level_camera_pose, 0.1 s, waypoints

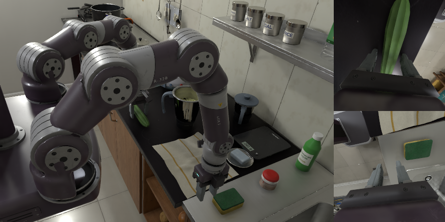R 164 668 525, 1 100 0, 90 0 44, 38. L -98 771 1083, -1 100 -1, -89 -1 -45, 65. Base. Camera 789, 3 57 82, 100 -6 0
R541667381501600500590500544038 L475693521499600499411499455065 B500500500

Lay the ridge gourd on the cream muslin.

R541667381501600500589500545038 L475693521499600500411500455059 B500499500
